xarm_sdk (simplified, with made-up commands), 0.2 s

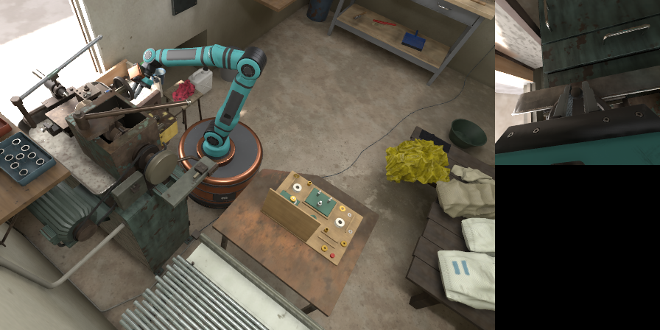R 344 -361 913, 77 0 -64, 0 100 0, 19. Base. Camera 1039 719 2077, -52 -24 -82, -58 80 13
arm.set_servo_cartesian([344.0, -360.6, 912.9, -179.7, 50.3, -179.9])
arm.set_gripper_position(146)
base.move(0.0, 0.0, 0.0)

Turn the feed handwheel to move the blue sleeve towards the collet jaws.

arm.set_servo_cartesian([343.7, -414.6, 932.8, -179.8, 50.2, -180.1])
arm.set_gripper_position(122)
base.move(0.0, -0.3, 0.0)
